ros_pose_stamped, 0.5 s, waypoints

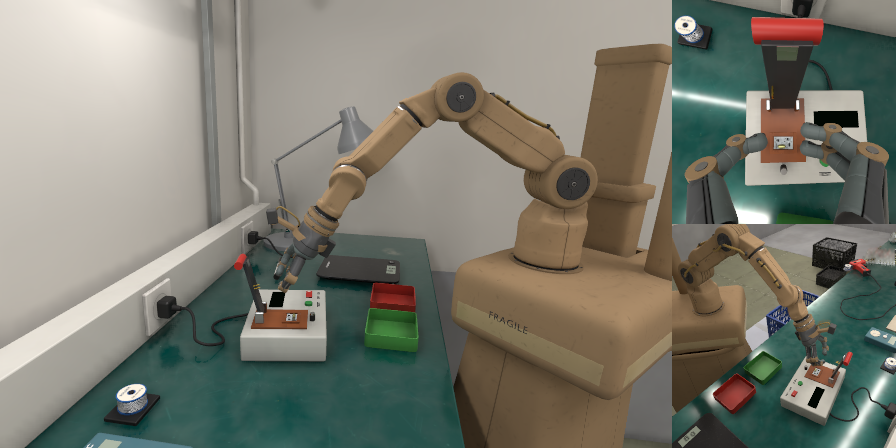R 442 -278 125, 40 -32 -86, -54 -84 6, 29, tips 0 -22 108, 10 21 109, -10 21 109. Camera 779 336 422, -58 -78 -25, -81 59 3
pose: {position: {x: 0.4425, y: -0.2779, z: 0.1250}, orientation: {x: 0.928, y: -0.262, z: 0.243, w: 0.103}}
gripper: {position: 0.0288}
thumb: {thumb_x: 0.0000, thumb_y: -0.0222, thumb_z: 0.1082}
index: {index_x: 0.0097, index_y: 0.0211, index_z: 0.1093}
middle: {middle_x: -0.0097, middle_y: 0.0209, middle_z: 0.1088}

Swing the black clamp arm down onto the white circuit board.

pose: {position: {x: 0.4809, y: -0.3038, z: 0.1938}, orientation: {x: 0.893, y: -0.273, z: 0.342, w: 0.104}}
gripper: {position: 0.0289}
thumb: {thumb_x: 0.0000, thumb_y: -0.0223, thumb_z: 0.1082}
index: {index_x: 0.0097, index_y: 0.0215, index_z: 0.1096}
middle: {middle_x: -0.0097, middle_y: 0.0213, middle_z: 0.1089}
